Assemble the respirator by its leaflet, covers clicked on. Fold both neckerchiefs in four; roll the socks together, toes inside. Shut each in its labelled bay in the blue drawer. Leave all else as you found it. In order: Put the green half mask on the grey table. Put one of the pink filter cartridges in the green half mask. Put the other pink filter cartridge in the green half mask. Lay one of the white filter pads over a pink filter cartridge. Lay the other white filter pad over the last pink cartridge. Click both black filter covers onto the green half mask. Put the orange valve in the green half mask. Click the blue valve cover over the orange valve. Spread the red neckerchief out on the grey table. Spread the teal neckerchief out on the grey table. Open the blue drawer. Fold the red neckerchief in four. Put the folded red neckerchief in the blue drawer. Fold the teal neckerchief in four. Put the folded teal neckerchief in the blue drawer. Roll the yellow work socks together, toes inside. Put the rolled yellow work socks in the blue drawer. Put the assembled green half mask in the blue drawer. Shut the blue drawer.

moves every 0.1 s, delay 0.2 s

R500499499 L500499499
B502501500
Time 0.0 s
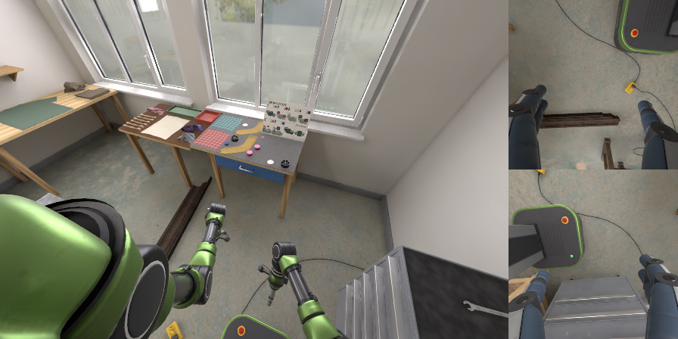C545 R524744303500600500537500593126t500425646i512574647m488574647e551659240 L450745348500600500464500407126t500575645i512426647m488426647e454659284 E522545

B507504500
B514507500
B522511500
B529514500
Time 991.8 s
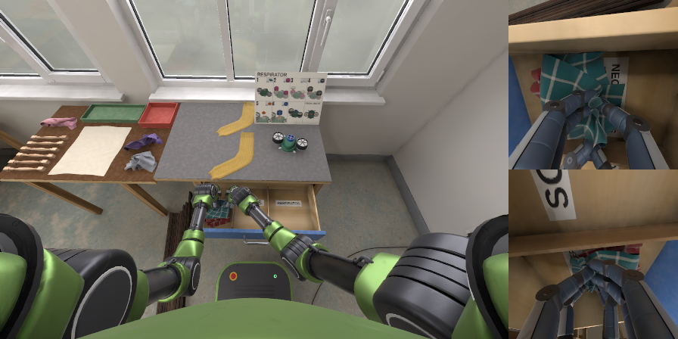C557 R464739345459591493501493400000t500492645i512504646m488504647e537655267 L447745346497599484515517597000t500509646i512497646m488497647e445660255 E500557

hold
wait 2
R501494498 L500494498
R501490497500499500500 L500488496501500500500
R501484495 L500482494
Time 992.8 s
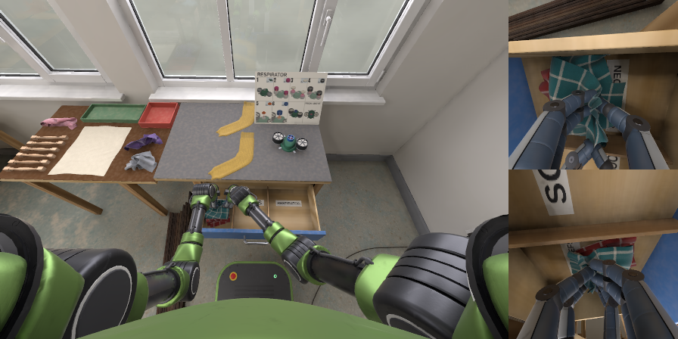C557 R464734343459591493501493400000t500492645i512504646m488504647e539656264 L447739344497599485515515598000t500508646i512497646m488497647e445660250 E500557

R500476490 L500473490503500499500
R500475490500498499500t500511495 L499474490502500499500
R500475490 L499474490502500498500
R500475491501499499500 L499473490502500498500
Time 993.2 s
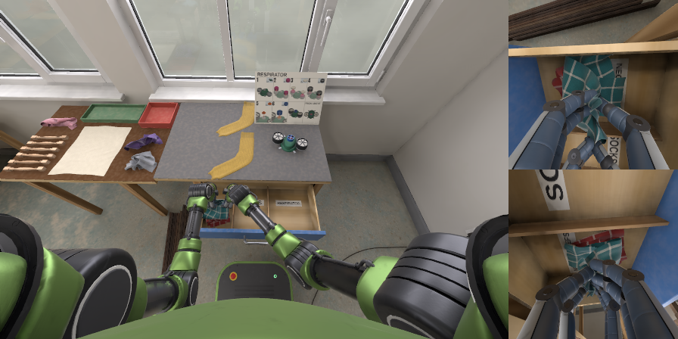C557 R464725340461592493503493400000t500492645i512504646m488504647e541658261 L446729341499599489515511598000t500508646i512497646m488497647e445660244 E500557

R499475491501499499500 L499473490502500498500
R499476490501498499500 L499473490503500499500
R499476490 L499473490503500499500
R500475492501499499500 L499474492503500499500
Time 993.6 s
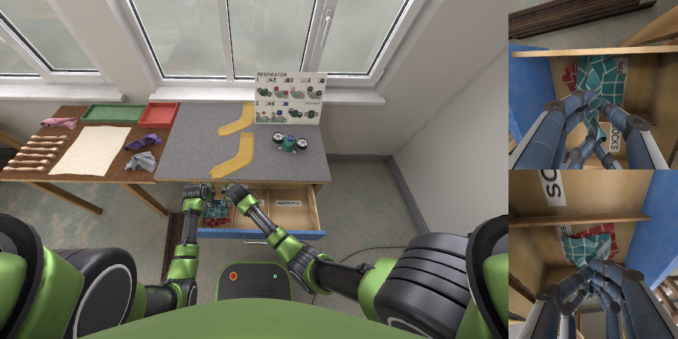C557 R463718337462592493504494400000t500492645i512504646m488504647e542658258 L446721338501600491515508598000t500508646i512497646m488497647e445660239 E500557

R500474495501499499500 L499473495502500499500
R499474498502499499500 L499474498502500499500
R499474500502500499500 L499473500502500499500
R499473502503500499500 L499473502503500499500
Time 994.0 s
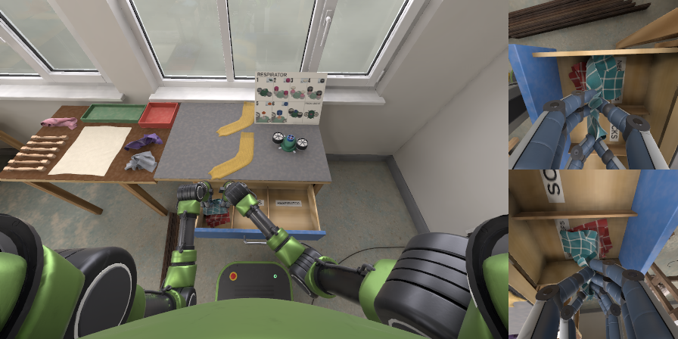C557 R463709335463593494506495400000t500492645i512504646m488504647e543659257 L446712336502600495515505599000t500508646i512497646m488497647e446660235 E500557

R499473503503500499500 L499473502503500499500
R499473503503500499500 L499473503503500499500
R499473503503500499500 L499473503503500499500
R499473503 L500473503
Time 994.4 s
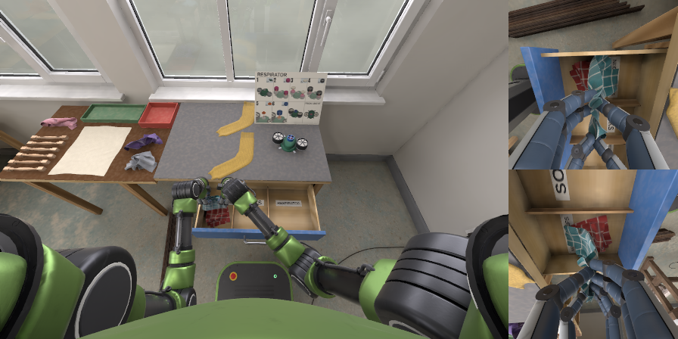C557 R463700336464593497506499400000t500492645i512504646m488504647e542658258 L445702337504600499515501599000t500508646i512497646m488497647e446660235 E500557

R499473503503500499500 L500473502502500499500
R499473502503500499500 L499473502503500499500
R499473502503500500500 L499473502503500499500
R499473502503500500500 L499473503503500499500
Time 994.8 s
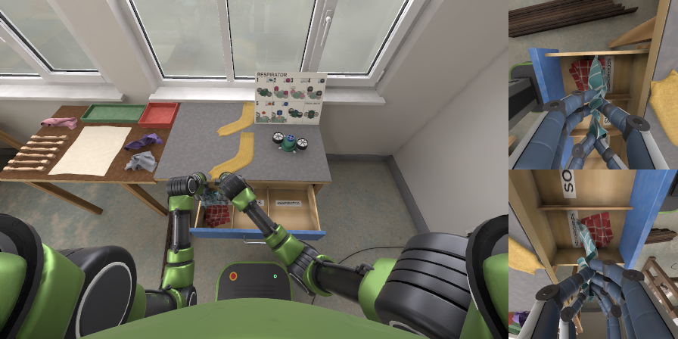C557 R462692338465594500506502400000t500492645i512504646m488504647e541658259 L445694338505600501515498599000t500508646i512497646m488497647e446660237 E500557

R499473503503500500500 L499473504503500499500
R499473504503500499500 L499473505
R499473505503500499500 L499473505502500499500
R499474506 L499474505502500499500
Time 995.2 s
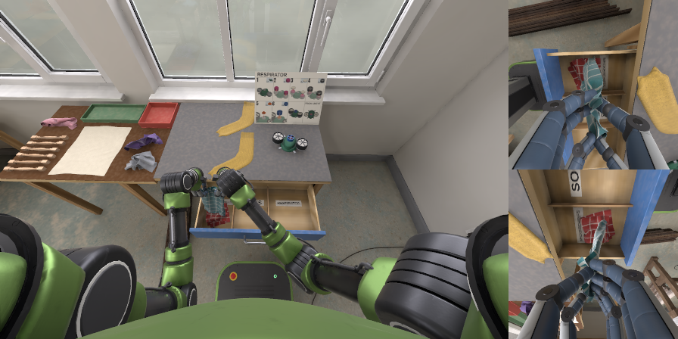C557 R462683339465594503505505400000t500492645i512504646m488504647e539657261 L444685340506600505515494599000t500508646i512497646m488497647e446660239 E500557

R499474506502500500500 L499474505503500499500
R499473506503500500500 L499473506
R499473505503500500500 L499473505503500499500
R499473505503500500500 L499473505
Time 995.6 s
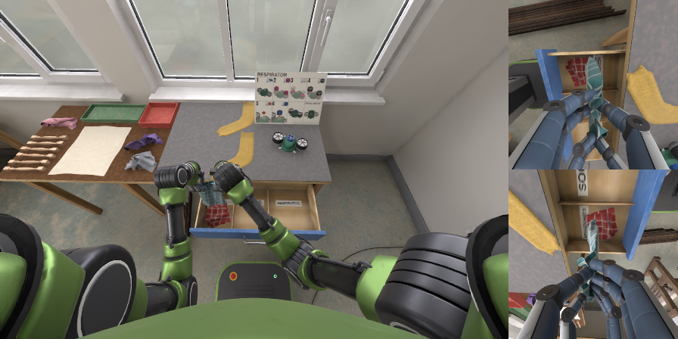C557 R461674341466594506505508400000t500492645i512504646m488504647e536656263 L444676342507599508515491598000t500508646i512497646m488497647e445660244 E500557

R499474505503500499500 L499474505503500499500
R499476505 L500476505
R499478504502500500500 L500478505502500500500
R500482504502500500500 L500483503502500500500
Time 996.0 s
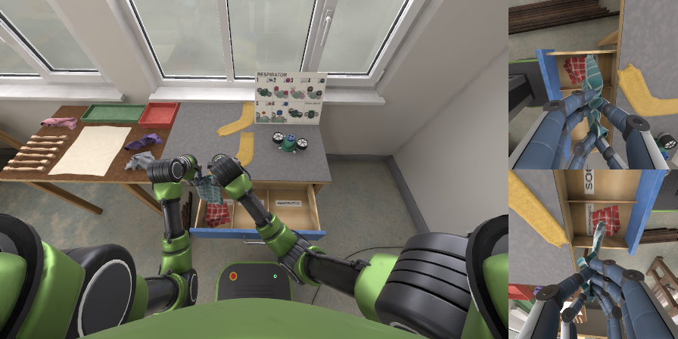C557 R461665343466594509506512401000t500492645i512504646m488504647e533655266 L443668344508599511515488598000t500508646i512497646m488497647e445660249 E500557

R501486502 L500486502
R501491501
L501495500
hold
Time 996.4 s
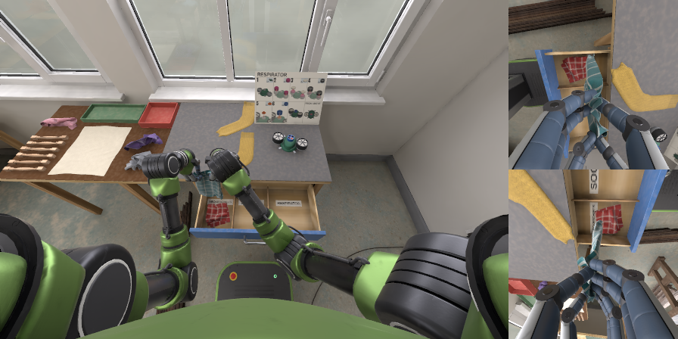C557 R461659344467594511506513401000t500492645i512504646m488504647e532654268 L443662345508599512515486598000t500508646i512497646m488497647e444660252 E500557

hold
hold
hold
hold
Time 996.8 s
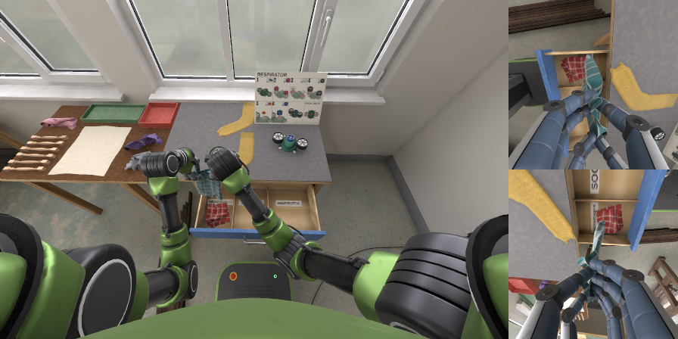C557 R460659345467594511506513401000t500492645i512504646m488504647e531654268 L443661345508599513515486598000t500508646i512497646m488497647e444660252 E500557

hold
hold
hold
hold
hold
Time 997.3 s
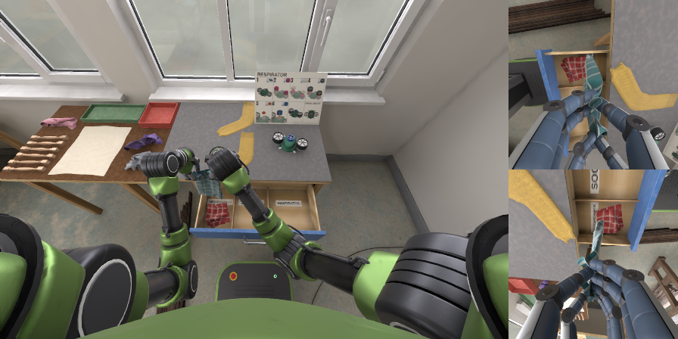C557 R460659345467594511506513401000t500492645i512504646m488504647e531654268 L443661345508599513515486598000t500508646i512497646m488497647e444660252 E500557

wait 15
B502508500
B506522500
B510536500
B513543500
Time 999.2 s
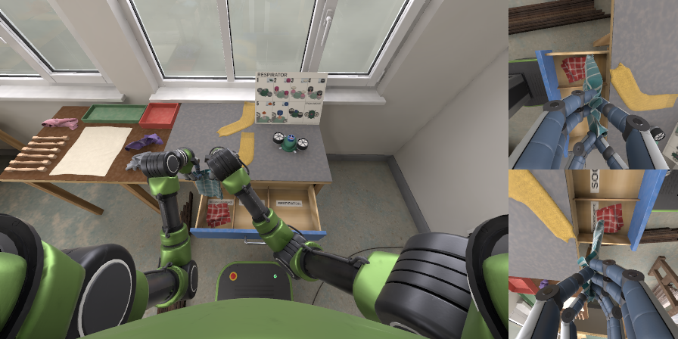C557 R458658345466593511505514401000t500492645i512504646m488504647e527654269 L441661346508599513515486598000t500508646i512497646m488497647e440660254 E500557

B513544500
B511537500
B506523500
hold
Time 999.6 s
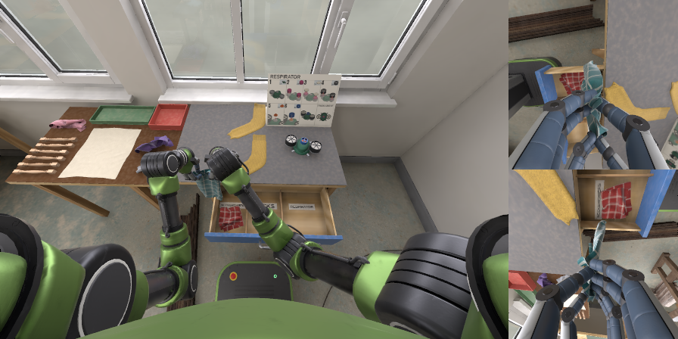C557 R454656347467594510507513401000t500492645i512504646m488504647e528651270 L437659347509599512514486598000t500508646i512497646m488497647e441657254 E500557

B500500500
B500500500
B501502500
B501504500
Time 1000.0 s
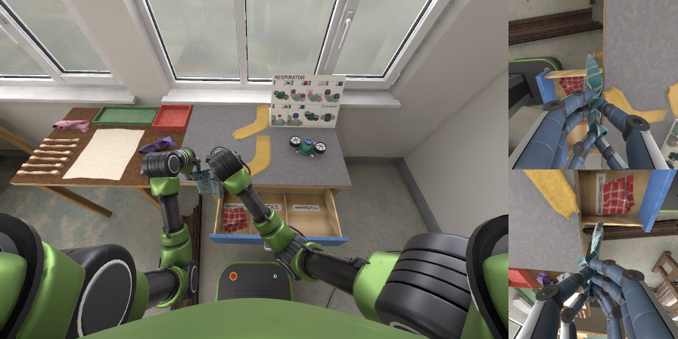C557 R461660345466593511505514401000t500492645i512504646m488504647e531656269 L444662346508599513515486598000t500508646i512497646m488497647e444662253 E500557

B502505501
B502506500
B502506500
B501506500
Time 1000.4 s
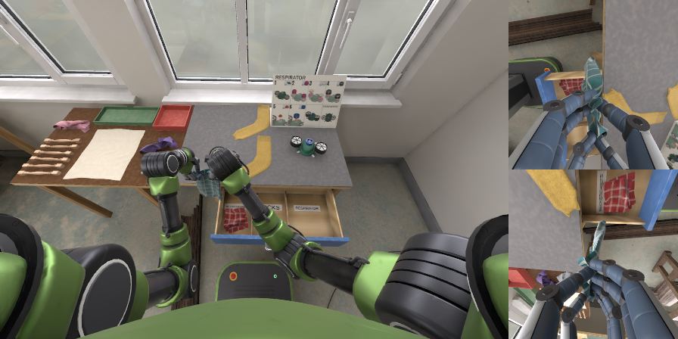C557 R457656344467594510506513401000t500492645i512504646m488504647e529650268 L439658344509599513514486598000t500508646i512497646m488497647e442657251 E500557

B502507500
B502508500
B502508500
B502509500
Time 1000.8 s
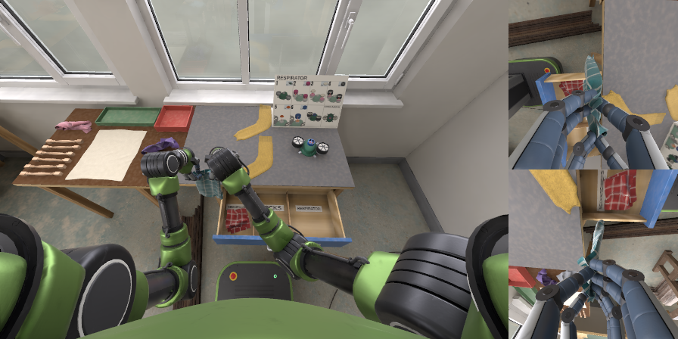C557 R458655345467594510507513401000t500492645i512504646m488504647e529650269 L440657346508599513514486598000t500508646i512497646m488497647e442656253 E500557

B503510500
B503510500
B503509500
B503510500
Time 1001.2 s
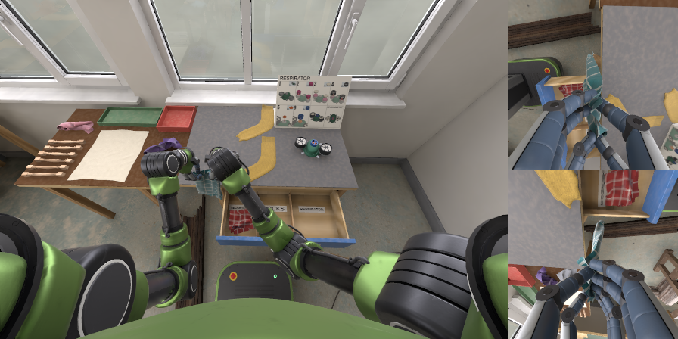C558 R462657343467594510507513401000t500492645i512504646m488504647e534652268 L445660344508599513514486598000t500508646i512497646m488497647e447658251 E500557

L501499499 B503510500
B503510500
B503510500
B503511500
